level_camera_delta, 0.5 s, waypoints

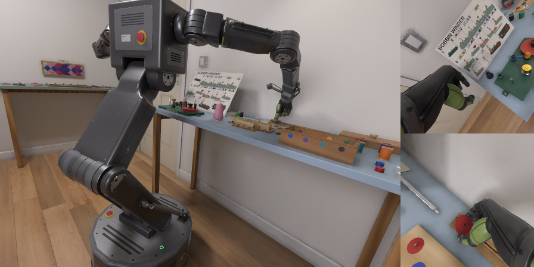R 462 183 1045, -14 99 8, 51 0 86, 33, tips 15 13 124, 15 78 126, 6 43 74, -10 40 66, -21 39 60. L -243 -10 1330, 0 100 1, -93 0 -36, 13, tips 15 -27 124, 15 -67 125, 6 -44 74, -10 -41 66, -21 -40 60. Base. Camera 1005, 3 28 96, 100 -9 0

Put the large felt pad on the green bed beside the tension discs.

R500500500500500500484t500506500i500494500m500500495r500500495l500501496 L500500500500500500499i500500500m500500500r500500500l500500499 B500500500
